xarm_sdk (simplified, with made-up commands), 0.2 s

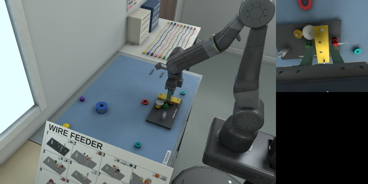R 407 -65 926, 0 0 -100, 1 -100 0, 42. Base. Camera 253 843 1688, 26 -72 -64, -92 -39 7
arm.set_servo_cartesian([407.2, -64.6, 926.3, 180.0, -0.2, 0.6])
arm.set_gripper_position(324)
base.move(0.0, 0.0, 0.0)

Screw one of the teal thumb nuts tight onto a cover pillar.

arm.set_servo_cartesian([410.8, -37.3, 942.0, 180.0, -0.2, 6.1])
base.move(0.0, -0.1, 0.0)
